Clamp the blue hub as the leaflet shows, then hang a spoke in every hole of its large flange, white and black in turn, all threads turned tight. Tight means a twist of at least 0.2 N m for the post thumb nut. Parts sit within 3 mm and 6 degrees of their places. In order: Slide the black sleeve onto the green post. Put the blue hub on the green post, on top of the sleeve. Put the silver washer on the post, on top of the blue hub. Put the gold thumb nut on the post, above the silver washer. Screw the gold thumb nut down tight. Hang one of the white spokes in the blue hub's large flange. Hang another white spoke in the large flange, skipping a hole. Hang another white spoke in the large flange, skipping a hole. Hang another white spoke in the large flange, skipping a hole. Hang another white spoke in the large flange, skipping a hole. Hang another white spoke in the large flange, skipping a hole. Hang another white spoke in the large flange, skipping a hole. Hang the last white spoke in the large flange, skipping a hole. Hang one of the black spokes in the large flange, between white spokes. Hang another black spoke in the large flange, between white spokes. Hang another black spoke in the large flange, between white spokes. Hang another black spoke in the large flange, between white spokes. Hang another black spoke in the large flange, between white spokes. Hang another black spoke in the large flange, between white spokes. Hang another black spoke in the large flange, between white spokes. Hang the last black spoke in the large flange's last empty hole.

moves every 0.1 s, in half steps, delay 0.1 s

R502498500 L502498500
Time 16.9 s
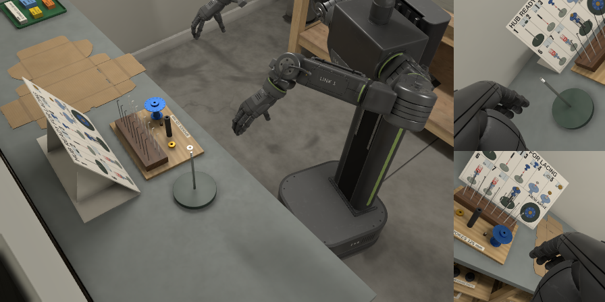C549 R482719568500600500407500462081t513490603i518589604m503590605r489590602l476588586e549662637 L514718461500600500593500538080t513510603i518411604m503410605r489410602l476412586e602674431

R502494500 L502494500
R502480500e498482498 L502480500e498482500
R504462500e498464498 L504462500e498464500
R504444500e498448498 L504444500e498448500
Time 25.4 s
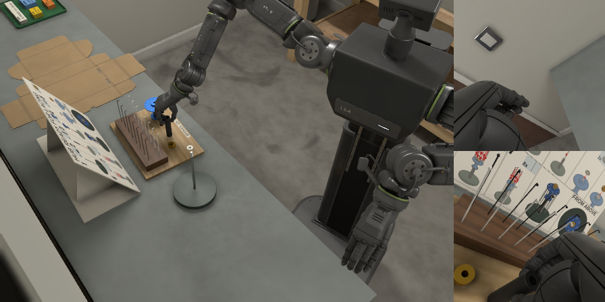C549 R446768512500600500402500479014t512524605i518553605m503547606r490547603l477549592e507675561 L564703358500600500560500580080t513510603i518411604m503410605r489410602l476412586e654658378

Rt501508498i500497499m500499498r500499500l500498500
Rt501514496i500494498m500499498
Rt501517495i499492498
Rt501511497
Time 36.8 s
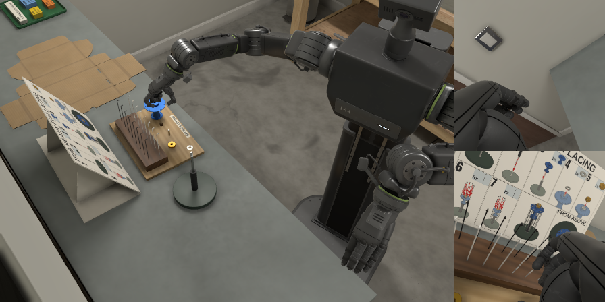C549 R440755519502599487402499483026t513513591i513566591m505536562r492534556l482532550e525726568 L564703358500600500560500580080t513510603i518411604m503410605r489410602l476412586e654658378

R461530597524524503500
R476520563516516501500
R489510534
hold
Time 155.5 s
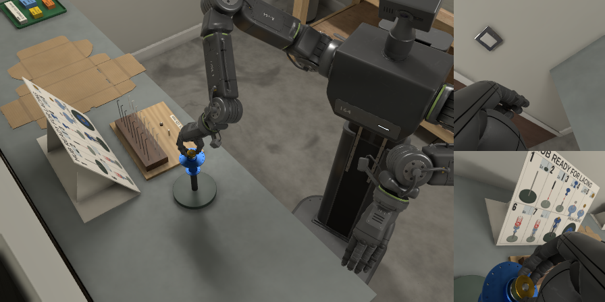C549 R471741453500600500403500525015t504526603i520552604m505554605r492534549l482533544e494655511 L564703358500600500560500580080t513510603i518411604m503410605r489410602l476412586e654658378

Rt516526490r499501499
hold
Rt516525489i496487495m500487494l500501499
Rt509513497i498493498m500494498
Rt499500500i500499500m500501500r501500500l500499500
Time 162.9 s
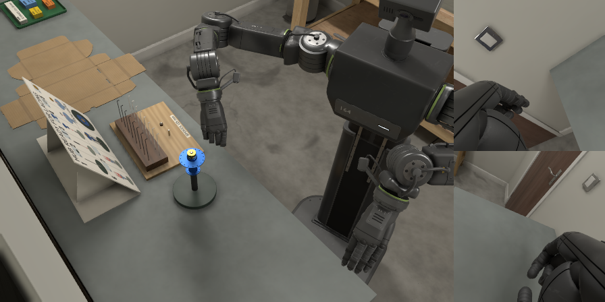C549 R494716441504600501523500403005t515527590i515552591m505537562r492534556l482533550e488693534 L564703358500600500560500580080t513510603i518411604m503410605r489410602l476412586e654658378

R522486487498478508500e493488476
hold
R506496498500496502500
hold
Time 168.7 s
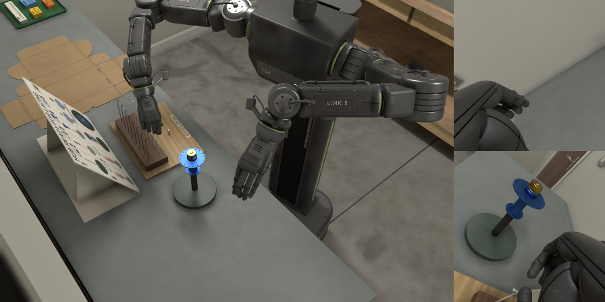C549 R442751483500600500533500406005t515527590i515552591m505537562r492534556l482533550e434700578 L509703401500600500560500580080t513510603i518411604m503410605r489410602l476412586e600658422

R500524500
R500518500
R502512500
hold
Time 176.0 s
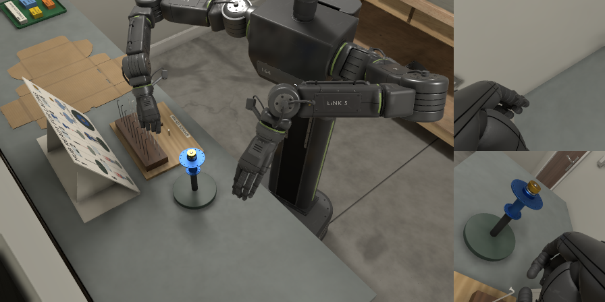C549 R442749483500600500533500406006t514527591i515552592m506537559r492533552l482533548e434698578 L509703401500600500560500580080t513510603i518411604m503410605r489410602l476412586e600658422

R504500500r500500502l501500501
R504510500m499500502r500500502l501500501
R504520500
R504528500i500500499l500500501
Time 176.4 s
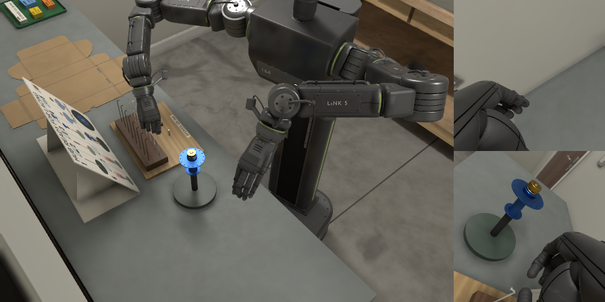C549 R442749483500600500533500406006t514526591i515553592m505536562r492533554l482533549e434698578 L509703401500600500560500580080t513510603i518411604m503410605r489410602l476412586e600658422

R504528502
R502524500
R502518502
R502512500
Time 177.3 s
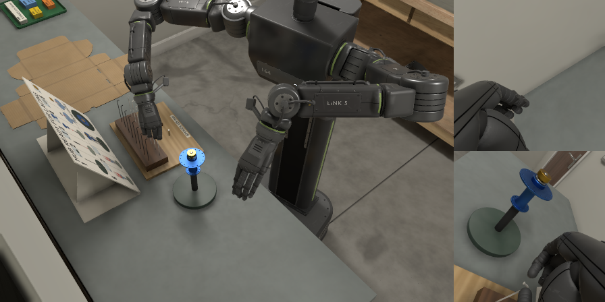C549 R442755483500600500533500406005t514527591i515552592m505536562r492533555l482533550e434700578 L509703401500600500560500580080t513510603i518411604m503410605r489410602l476412586e600658422

Rt501504500
R502498502i501495500
Rt500502500i500495500
Rt500503500i501495500
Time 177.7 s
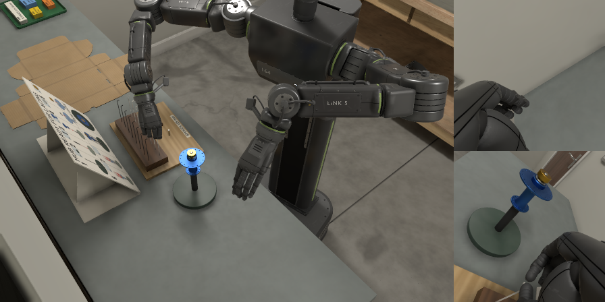C549 R442755483500600500533500406000t515531591i516546592m505536562r492533555l482533550e434700578 L509703401500600500560500580080t513510603i518411604m503410605r489410602l476412586e600658422

Rt500504500i501496500
Rt500504500
Rt500500499i500499499
Rt500503497i500496497m500500499r500501500l500500499
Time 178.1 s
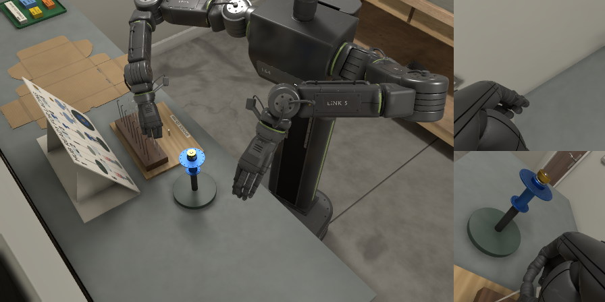C549 R442755483500600500533500406000t515534591i516544593m505536562r492533555l482533550e434700578 L509703401500600500560500580080t513510603i518411604m503410605r489410602l476412586e600658422

R502494500t501506495i501493495m501500497r500500498l500500498
R502486500t502508495i502492495l501500498
R502476500m500500497r500500498l501500498
R500470500m500500497r500500498l501501498
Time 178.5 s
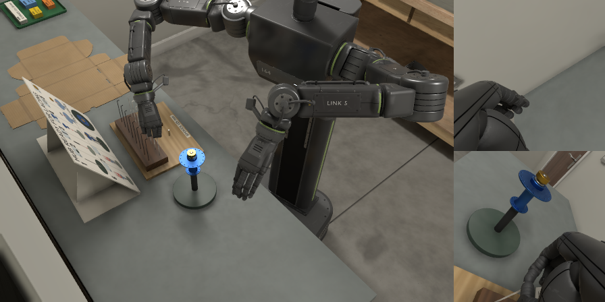C549 R442754483500600500533500406000t514533590i516543592m506537559r492533553l483533548e434700578 L509703401500600500560500580080t513510603i518411604m503410605r489410602l476412586e600658422

R500474500t501507497i501493496r500500498
R502484500t501504498i501496497m500500497r500500498l500500498
Ri500497498r500500498l500500498
R502496502m500500498
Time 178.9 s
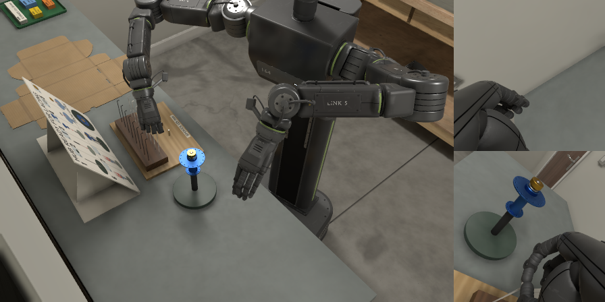C549 R442751483500600500533500406000t514533590i518542591m506537556r492533551l482533546e434699578 L509703401500600500560500580080t513510603i518411604m503410605r489410602l476412586e600658422

Rm500501499r500501499l500501499
hold
R502496502
R502480500
R502460500r499501499
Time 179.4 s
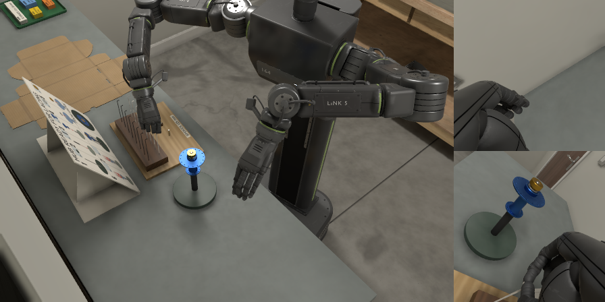C549 R442750483500600500533500406000t514533590i516543591m505538555r492534549l482534545e434699578 L509703401500600500560500580080t513510603i518411604m503410605r489410602l476412586e600658422

R502438500
R504420500
R504398500
R504382500500502500500
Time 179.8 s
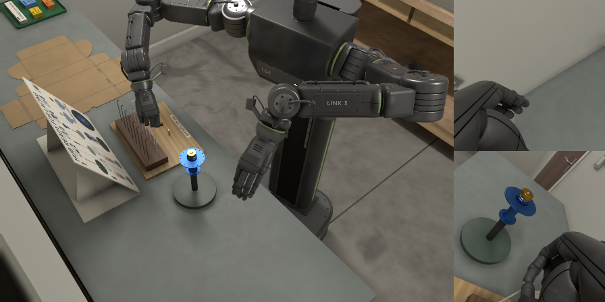C549 R442740483500600500533500406000t514533590i516543591m505538555r491535549l482534544e434696578 L509703401500600500560500580080t513510603i518411604m503410605r489410602l476412586e600658422

R512384494500514500500t502505497i500496498m500500499l500500499
R522400489500526500500t502506497i501495498r500501499
R531426483500536500500t502507496i501494497m500500498
R535448479500542500500t502508496i501494496r500501499l500501499
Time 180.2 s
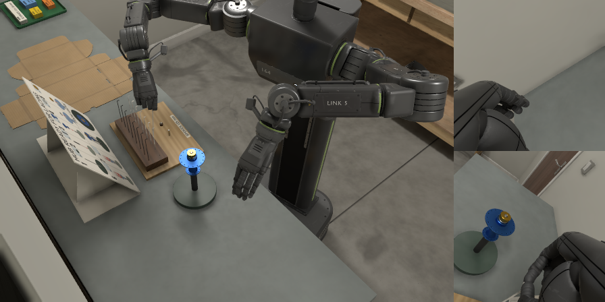C549 R444721482500600500524500403000t514533590i517543592m506538554r491536548l482534544e433693576 L509703401500600500560500580080t513510603i518411604m503410605r489410602l476412586e600658422

R537466477500546500500t502509495i501493495
R539474475500548500500r500500499e491484464 Le500500500
R539480475500548500500
R539482475498548500500e492474452
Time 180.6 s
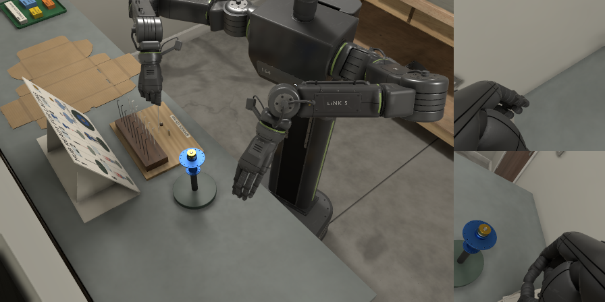C549 R450715478500600501497501400000t514533590i516543592m506538553r491536547l481535543e431691570 L509703401500600500560500580080t513510603i518411604m503410605r489410602l476412586e600658422

R539482475498548500500e492468450
R539482477498548500500e496454446
R539482477500548500500e498446440
R539482477500548500500e504432438
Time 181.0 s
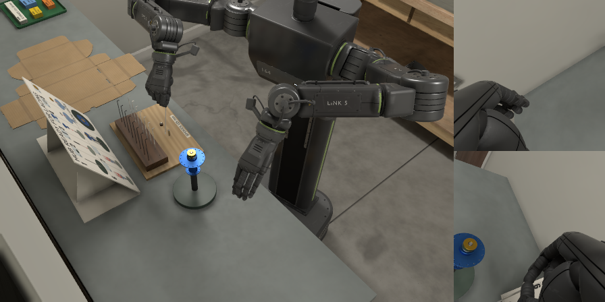C549 R456713473500600500470500405000t514533590i516543592m506538553r491536547l481535543e430684561 L509703401500600500560500580080t513510603i518411604m503410605r489410602l476412586e600657422

R539482475500548500500e514410438
R539482477500548500500e528390439
R537482477500550500500e538380439
R537482479500550500500e548384438
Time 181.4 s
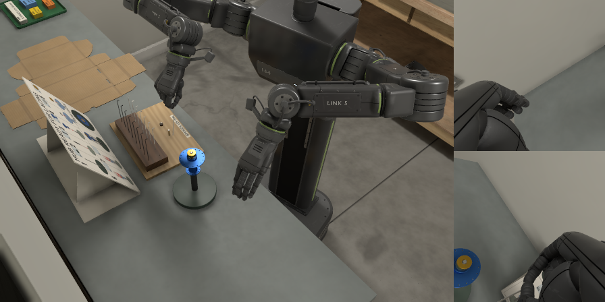C549 R462710469501600500444501417000t514533590i516543592m506538553r491536547l481535543e434667551 L509703401500600500560500580080t513510603i518411604m503410605r489410602l476412586e600657422

R537482477500550502500e558386436
R537482477500550502500e568394436
R537482477500548502500e576402437
R537486477500548500500e578414439
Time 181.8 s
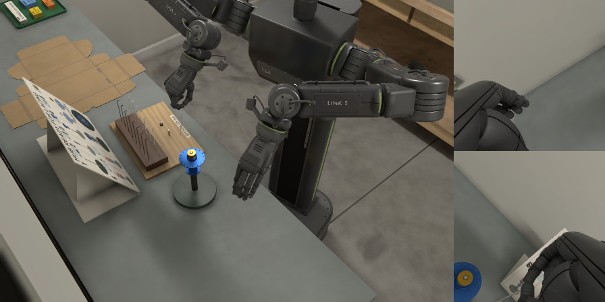C549 R467708465500600501425501434000t514533590i516543592m506538553r491536547l481535543e441653543 L509703401500600500560500580080t513510603i518411604m503410605r489410602l476412586e600657422

R535498479498544500500e576428439
R531512483498538500500e570444442
R520528491500526500500e556462456
R510536496e541476469
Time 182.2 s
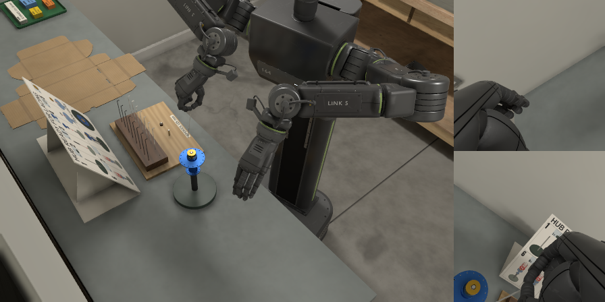C549 R474708461500600500409500458000t514533590i516543591m506538553r491536547l481535543e456638531 L510703401500600500560500580080t513510603i518411604m503410605r489410602l476412586e600657422

R502530502500504500500t502508496i501495497e525488483
Rt502505497i500497498
Rt502504497i500498499m500500501
Rr500500501l501499501
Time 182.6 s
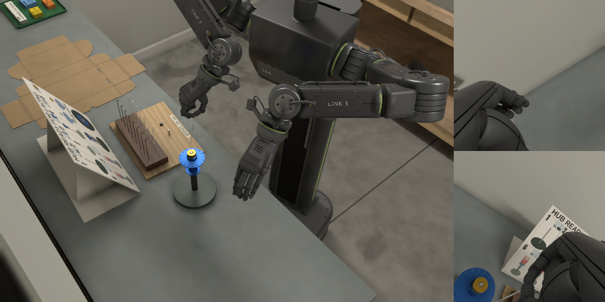C549 R474712461500600500408500461000t514533590i516543592m506538553r491536547l481535543e460637529 L510703401500600500560500580080t513510603i518411604m503410605r489410602l476412586e600657422

hold
Rm500500501
hold
hold
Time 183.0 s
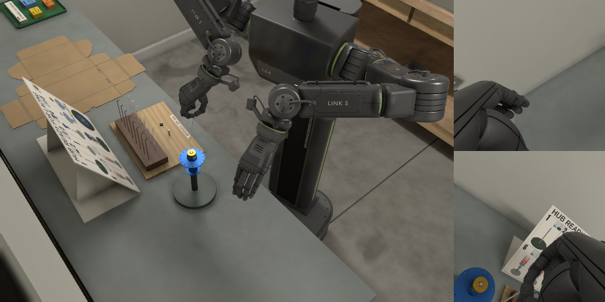C549 R474712461500600500408500461000t515533590i516543592m506537554r491536548l482534544e460637529 L510703401500600500560500580080t513510603i518411604m503410605r489410602l476412586e600657422

hold
hold
R500498504
R498498504
hold
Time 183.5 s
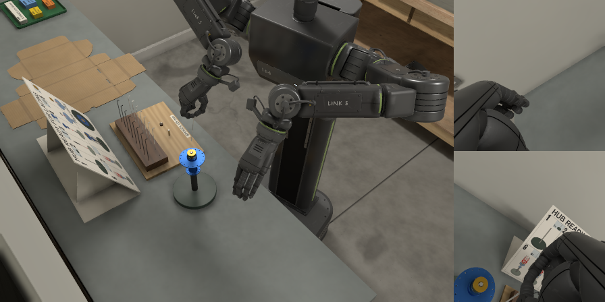C549 R474712461500600500408500461000t515533590i516543592m506537554r491536548l482534544e459637529 L510703401500600500560500580080t513510603i518411604m503410605r489410602l476412586e600657422

hold
hold
R506504496
R512508488e521492477
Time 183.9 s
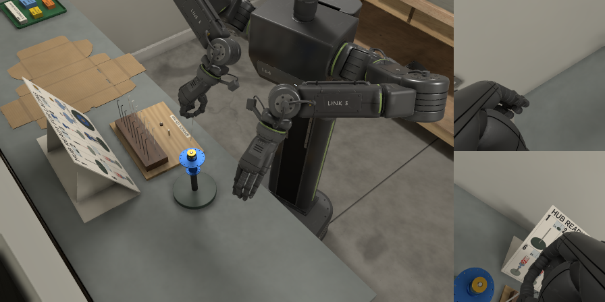C549 R474712461500600500408500461000t515533590i516543592m506537554r491536548l482534544e459637529 L510703401500600500560500580080t513510603i518411604m503410605r489410602l476412586e600657422

R519514481e535486467
R521516477e535490465
R515516482
R508514492
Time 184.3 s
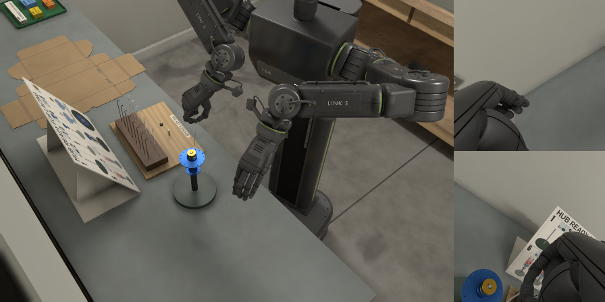C549 R477715457500600500408500461000t515533590i516543592m506537554r491536548l482534544e464635524 L510703401500600500560500580080t513510603i518411604m503410605r489410602l476412586e600657422

R502514500
R498512504
R496508508t500504498i501496498
R494504510
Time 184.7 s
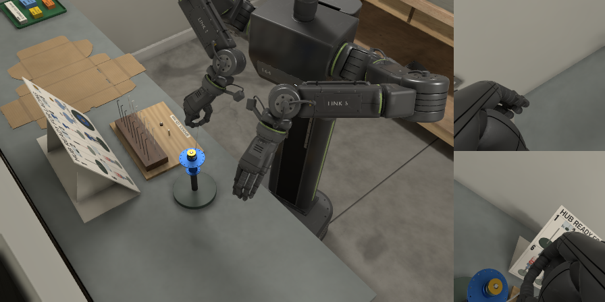C549 R477717457500600500408500461000t515533590i516543592m506537554r491536548l482534544e464636523 L509703401500600500560500580080t513510603i518411604m503410605r489410602l476412586e600657422

R490502514
R487502516
hold
hold
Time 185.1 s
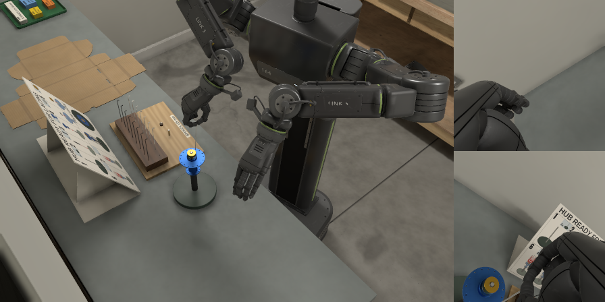C549 R475718459500600500408500461000t515533590i516543592m506538554r491536548l482534544e463636525 L510703401500600500560500580080t513510603i518411604m503410605r489410602l476412586e600657422

hold
hold
R498516506502510498500t501506497i501494496
R496536508502522494500t501510495i502490493
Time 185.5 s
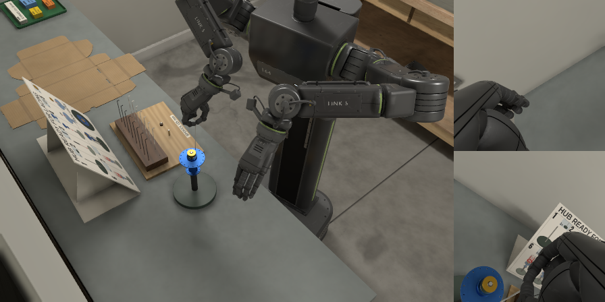C549 R475718459501600500408501462000t515533590i516543592m506538554r491536548l482534544e463636525 L510703401500600500560500580080t513510603i518411604m503410605r489410602l476412586e600657422

R492556510502546488500t502514492i503487490
R490566512503568484500i503486489m500500499r500500499e500530444
R490574514503584482500t503515490i504485488l500501499e502538438
R492580514501588484500t503517488i504483486e500544438
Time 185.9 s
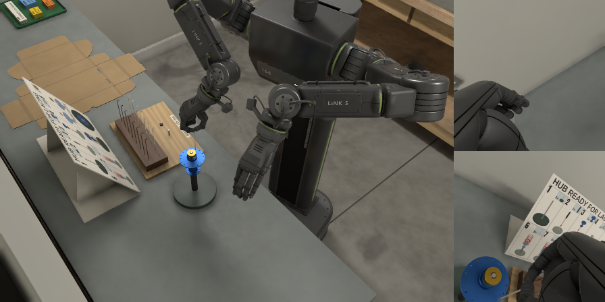C549 R474729460509600500401509495000t515534590i516543592m506538554r491536548l482535543e463641516 L509703401500600500560500580080t513510603i518411604m503410605r489410602l476412586e600657422

R496584512500574488500t503519487i505481484e498548442
R498582510498556492500t504521485i505480482m500500499
R498566508500532496500t504522483i505479480
R500548506t503518488i504483486
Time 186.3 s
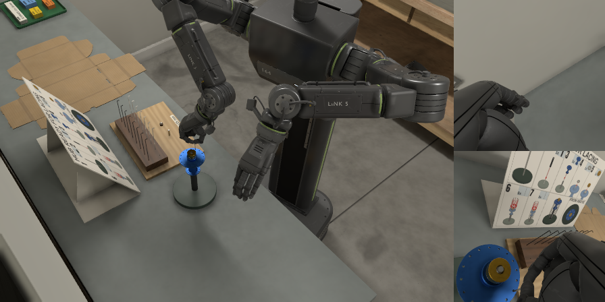C549 R473743461514599496406515531000t515534590i516543592m506538553r491536547l482535543e462648508 L510703401500600500560500580080t513510603i518411604m503410605r489410602l476412586e600657422

R500524506500504500500t501506497i501493496
R500508504t500499500i500501500m500500501
Rt500498500
R498492504t500498500i500502500
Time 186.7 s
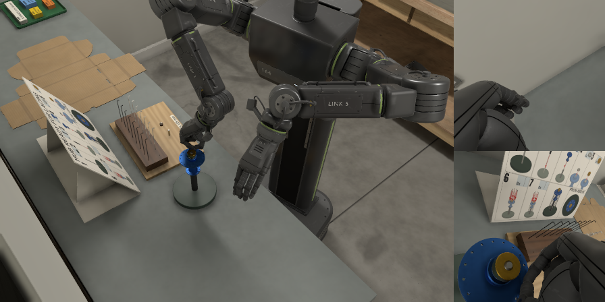C549 R473746461514599496407515533000t515533590i516544592m506537553r491536547l482535543e462650506 L510703401500600500560500580080t513510603i518411604m503410605r489410602l476412586e600657422

R494474508500490500500t500494500i499508500m500499503r500500501l500499503
R486460514500474502500t500494500i499508500m500499506r500498505l500499502
R471466525500444504500t500496500m500499506l501498505
R457482537500418506500m500500505r500499502l500499503
